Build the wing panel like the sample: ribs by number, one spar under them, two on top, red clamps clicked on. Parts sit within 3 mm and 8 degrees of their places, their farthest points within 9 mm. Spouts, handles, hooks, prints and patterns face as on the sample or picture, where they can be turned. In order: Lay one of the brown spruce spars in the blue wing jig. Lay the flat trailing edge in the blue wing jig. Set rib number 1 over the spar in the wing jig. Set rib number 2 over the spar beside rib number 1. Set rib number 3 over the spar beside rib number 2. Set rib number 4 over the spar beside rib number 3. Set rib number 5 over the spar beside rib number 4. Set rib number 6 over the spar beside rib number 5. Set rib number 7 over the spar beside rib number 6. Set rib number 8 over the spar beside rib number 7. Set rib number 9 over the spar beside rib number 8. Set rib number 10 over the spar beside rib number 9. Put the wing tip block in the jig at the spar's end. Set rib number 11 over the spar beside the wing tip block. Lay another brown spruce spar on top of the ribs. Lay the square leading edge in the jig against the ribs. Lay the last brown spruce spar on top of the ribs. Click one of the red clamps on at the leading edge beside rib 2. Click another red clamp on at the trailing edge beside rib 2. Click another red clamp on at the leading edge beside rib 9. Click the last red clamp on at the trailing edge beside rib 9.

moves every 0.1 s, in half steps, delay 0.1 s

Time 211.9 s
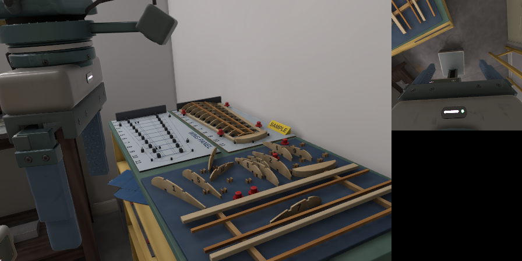C521 R468545311500600501508501400110e383469326

hold
B500500503
B500500511
B499500523
B499500536
R500500502 B499500547
B499500557
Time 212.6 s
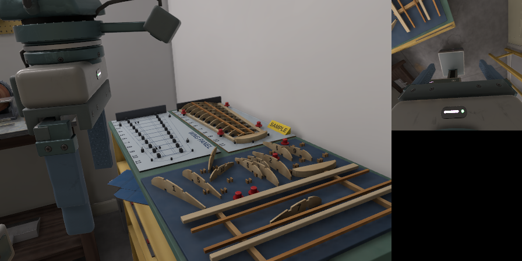C521 R469546315500600501512501401110e383469328

B499500565
R500500502 B498500572
B498500578
B498500582
B499500585
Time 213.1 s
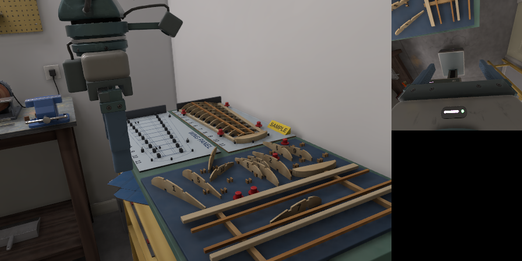C521 R468546345500600500535501406110e382469336

B498500586
B498500585
R498498500 B498500582
B499500577
B499500571
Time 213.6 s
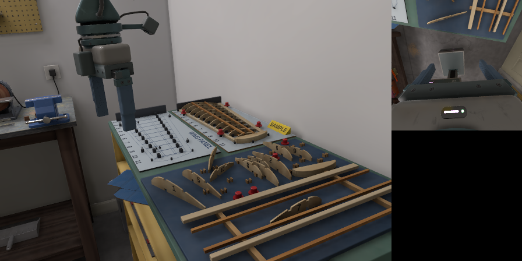C521 R458545378500600500561501421110e378469345

B498500563
B498500554
R500500498 B499500544
R502500498 B500500533
B500500521
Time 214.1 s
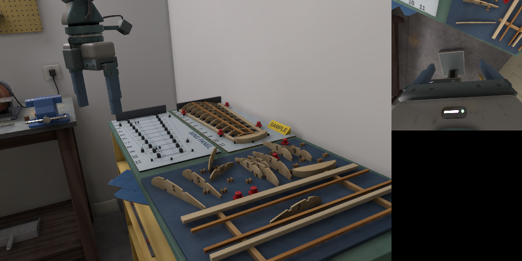C521 R444545400500600500577500436110e374469350

R502500498 B500500510
B508500510
B522500522
B540501539
B551502552
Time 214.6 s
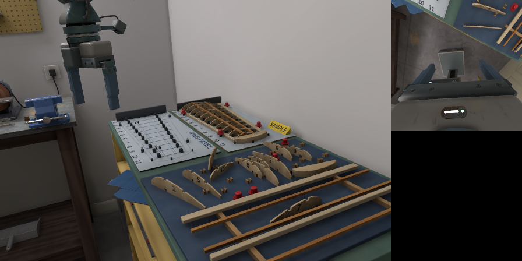C521 R442545407500600501580501440110e374469354

R499502504 B555503555
B549502550
B537501536
B520500518
hold
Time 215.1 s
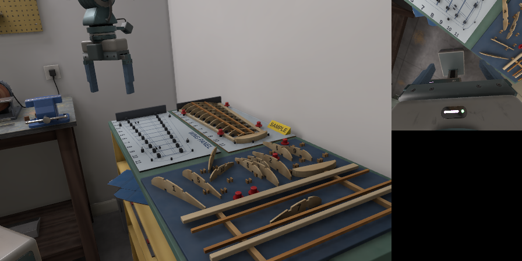C521 R440546442499600500589501454110e383469379

R501496494
R501498496
hold
hold
hold
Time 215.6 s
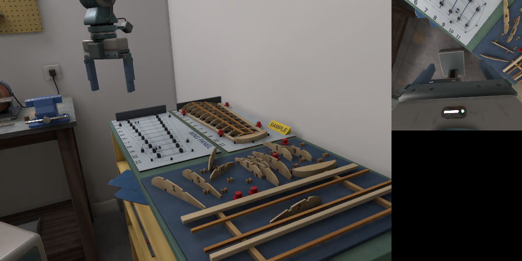C521 R440546445499600500590501456110e383469380

B501500499
B504500492
B509500481
R502500500 B514500466
B520499454
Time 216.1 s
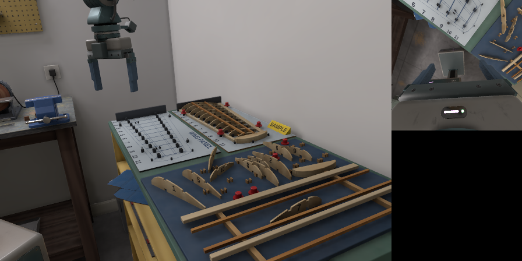C521 R444545445500600500588500453110e384469381

R502500498 B525499443
B529498435
R502502500 B532498428
B535498422
R502500498 B536497420
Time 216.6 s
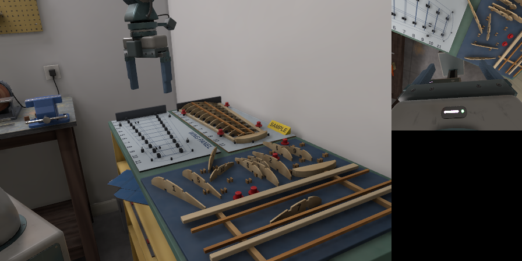C521 R469545436500600500576501435110e396469387

B537497417
B536497418
B535497423
B533498427
B530498434
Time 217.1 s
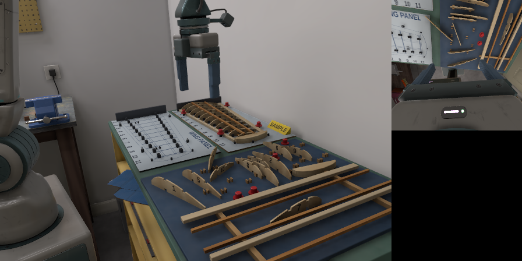C521 R499545418499600500554501416110e415469392

R500500500 B526498443
B521499452
R498500502 B516499465
B510499478
B504499489
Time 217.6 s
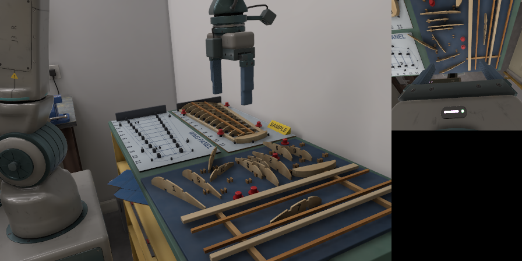C521 R514546403499600501539501408110e428469392

hold
R498498502
hold
R502500500
hold
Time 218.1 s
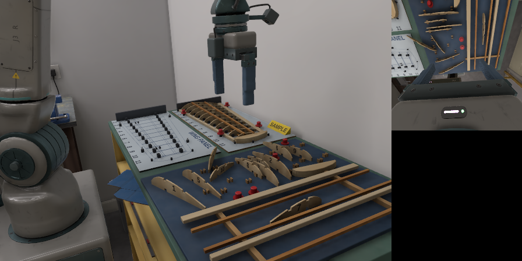C521 R514545402500600500538501407110e429469392

hold
hold
hold
R507508497500500500460 B500500500
R513520492500500500460
R529538484500500500460
